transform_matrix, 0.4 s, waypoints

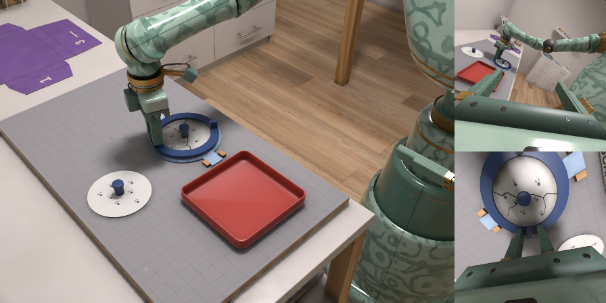R 521 -455 49, 0 1 -100, 44 90 1, 29. L 428 39 262, -20 -98 -7, -93 16 33, 110. Camera 1001 158 671, -57 -49 -66, -65 76 -1
right matrix: -0.896 0.444 0.005 0.521 0.444 0.896 0.011 -0.455 0.001 0.012 -1.000 0.049; gripper: 0.029
left matrix: 0.315 -0.929 -0.195 0.428 -0.130 0.161 -0.978 0.039 0.940 0.333 -0.070 0.262; gripper: 0.110

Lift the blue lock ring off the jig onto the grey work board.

right matrix: -0.832 0.555 0.005 0.521 0.555 0.832 0.011 -0.455 0.002 0.012 -1.000 0.048; gripper: 0.000
left matrix: 0.314 -0.929 -0.195 0.428 -0.130 0.161 -0.978 0.040 0.940 0.333 -0.070 0.262
